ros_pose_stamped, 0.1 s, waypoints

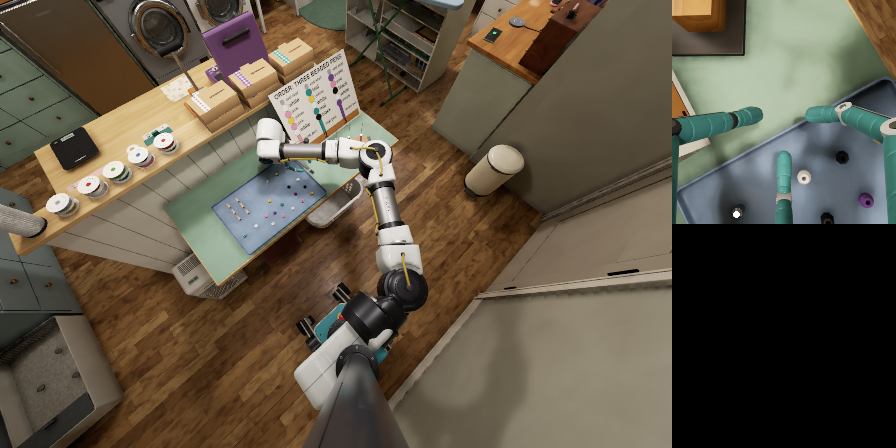R 675 -353 62, -10 -36 -93, -54 80 -26, 46, tips 0 -29 199, 25 15 199, -26 15 200. Base. Camera 130 -44 952, 27 -24 -93, -66 -75 0
pose: {position: {x: 0.6749, y: -0.3529, z: 0.0619}, orientation: {x: 0.267, y: -0.945, z: 0.163, w: 0.097}}
gripper: {position: 0.0463}
thumb: {thumb_x: 0.0000, thumb_y: -0.0294, thumb_z: 0.1993}
index: {index_x: 0.0255, index_y: 0.0150, index_z: 0.1992}
middle: {middle_x: -0.0256, middle_y: 0.0150, middle_z: 0.1997}
base: {forward: 0.0000, left: 0.0000, turn_left: 0.000}

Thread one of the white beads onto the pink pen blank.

pose: {position: {x: 0.6792, y: -0.3290, z: 0.0569}, orientation: {x: 0.167, y: -0.979, z: 0.100, w: 0.057}}
gripper: {position: 0.0461}
thumb: {thumb_x: 0.0000, thumb_y: -0.0293, thumb_z: 0.1992}
index: {index_x: 0.0256, index_y: 0.0150, index_z: 0.1992}
middle: {middle_x: -0.0256, middle_y: 0.0151, middle_z: 0.1996}
base: {forward: -0.0006, left: 0.0000, turn_left: 0.000}
